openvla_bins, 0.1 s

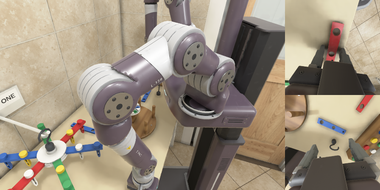R 48 -131 1080, -1 83 56, -28 -54 79, 94. L 1 373 608, 0 82 57, 92 22 -31, 46. Base. Camera 1465, 1 -83 -56

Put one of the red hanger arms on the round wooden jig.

128 128 128 128 128 128 255 128 127 128 128 128 128 16 128 128 128
